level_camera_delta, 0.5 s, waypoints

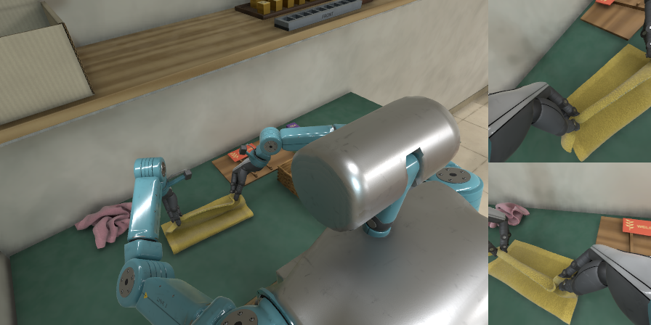R -71 735 665, -29 69 -67, -48 50 72, 0, tips 16 39 126, 27 48 125, 3 47 124. L -248 734 573, 28 87 -41, 40 -49 -77, 0, tips 13 -36 125, 25 -47 125, 4 -50 126. Base. Camera 794, -4 66 75, 100 6 0

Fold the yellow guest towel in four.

R492521515494500497501t501525490i492487494m502495498 L491522514494500497500t504476491i494512494m500508496 B500500500
